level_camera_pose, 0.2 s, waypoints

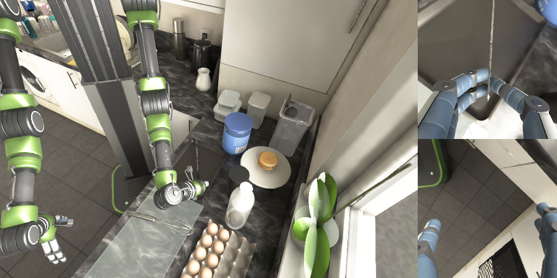R -503 839 244, 0 100 0, 30 0 -95, 126, tips 0 -75 146, 12 74 147, -12 74 147. L -18 808 464, 9 78 62, 98 -17 7, 0, tips 0 9 144, 12 -4 146, -12 -3 145. Camera 873, 3 75 67, 100 -4 0
R374710311500600500530500405126t500500500i500500500m500500500 L496702366509578562598483507000t500500500i500500500m500500500

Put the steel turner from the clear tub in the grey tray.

L495707366506578562599486508000t500479489i500522487m500517491
